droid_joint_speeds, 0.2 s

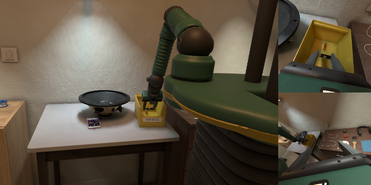R joints 64 12 -8 120 54 83 55, 348 -395 452, 66 53 -53, 53 -83 -16, 110. L joints -3 66 -9 107 -14 -31 17, 598 229 66, 61 0 -79, 1 -100 1, 49. Torso joints 736. Base. Camera -613 453 513, 95 -12 -28, -11 -99 5

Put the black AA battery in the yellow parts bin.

[0.00, 0.00, 0.00, 0.00, 0.00, 0.00, 0.00, 0.00, 0.01, 0.43, 0.02, -0.41, 0.07, -0.02, -0.02, 0.64, 0.000, 0.000, 0.000, 0.00]
